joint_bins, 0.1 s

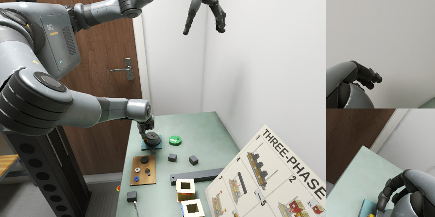R joints 46 62 -90 119 56 -25 -4, 392 -70 51, -3 1 -100, 20 98 0, 3, tips 17 31 108, 25 57 109, 6 45 65, -13 42 58. L joints 95 21 -50 62 -127 92 -128, 631 -109 485, 0 -1 -100, -100 0 0, 96, tips 17 13 122, 29 -106 123, 6 -107 125, -18 -107 121. Torso joints 771. Camera 450 -728 550, 4 87 -49, 100 -8 -6

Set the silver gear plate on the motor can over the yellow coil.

120 128 132 128 112 129 134 0 128 128 128 128 128 128 128 128 128 128 128 128 128 128 128 128 128 128 128 255 128 128 128 128 128 128 128 128 128 128 128 128 128
